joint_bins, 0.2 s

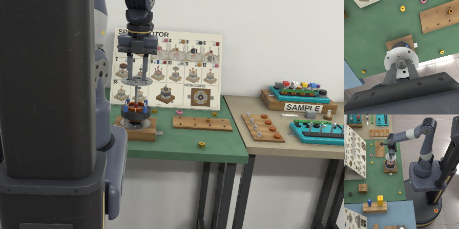R joints 24 13 115 0 53 -22, 333 -122 187, 0 0 -100, -4 -100 0, 30. Torso joints 521. Base. Camera -681 -148 491, 92 -8 -38, -6 -100 7

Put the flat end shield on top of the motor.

128 131 130 128 123 128 1 128 128 128 128
